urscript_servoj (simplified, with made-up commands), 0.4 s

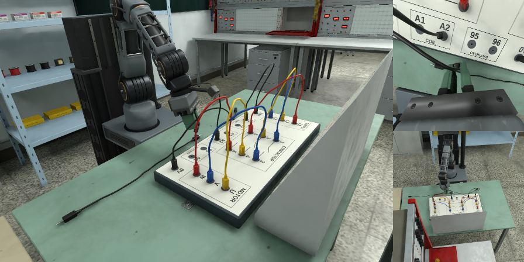R joints 16 2 121 13 46 -50, 439 -79 98, 23 10 -97, 42 -91 0, 12. Torso joints 341. Base. Camera 906 -589 431, -59 66 -46, 76 64 -5
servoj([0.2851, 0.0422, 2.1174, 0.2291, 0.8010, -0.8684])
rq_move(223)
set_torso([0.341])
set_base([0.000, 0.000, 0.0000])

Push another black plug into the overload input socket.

servoj([0.3364, 0.0552, 2.1536, 0.4511, 0.5855, -0.9132])
rq_move(255)
set_base([0.000, 0.000, 0.0002])
